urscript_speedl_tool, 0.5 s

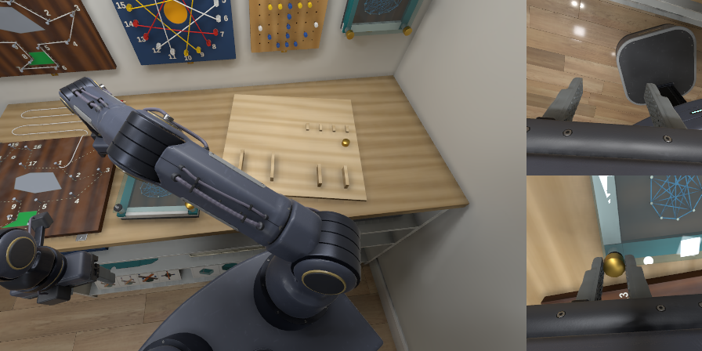R -397 615 445, 0 100 -1, 0 -1 -100, 24. L -360 569 88, 0 100 0, 96 0 27, 72. Base. Head -36 58. Camera 690, 0 85 53, 100 0 0

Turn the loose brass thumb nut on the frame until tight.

speedl(in_tool([-0.001, 0.001, -0.001, 0.01, 0.00, -1.96]), a=5) # right
rq_move(164) # right
speedl(in_tool([0.000, 0.000, 0.000, 0.00, 0.00, 0.00]), a=5) # left
rq_move(87) # left
set_base([0.000, 0.000, 0.000])
set_head([0.00, 0.00])
